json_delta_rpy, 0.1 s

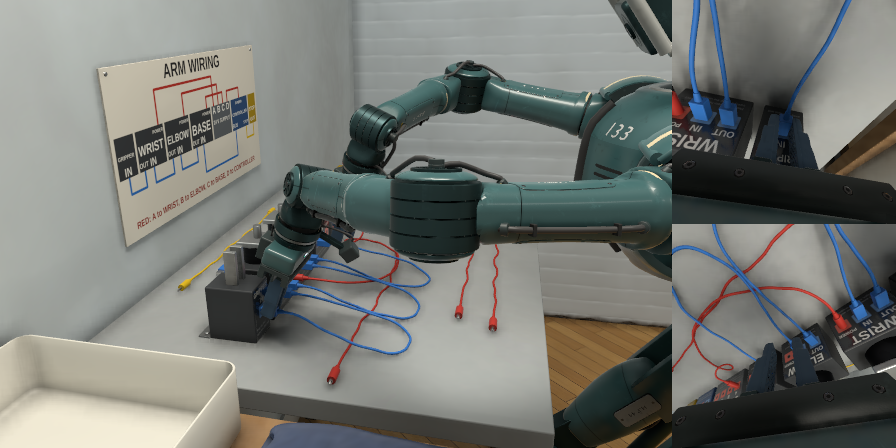R 535 -40 110, 31 -16 -94, 47 89 0, 21. L 601 150 53, 35 0 -94, 0 100 0, 14. Base. Camera 263 921 483, 27 -90 -34, -96 -27 -3

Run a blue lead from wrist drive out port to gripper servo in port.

{"right": {"position": {"x": -1.0, "y": -10.9, "z": -1.1}, "rotation": {"roll": 0.0, "pitch": 0.0, "yaw": -1.8}}, "left": {"position": {"x": -0.1, "y": 0.0, "z": 1.1}, "rotation": {"roll": 0.0, "pitch": -0.2, "yaw": 0.0}, "grip": 0.26}}
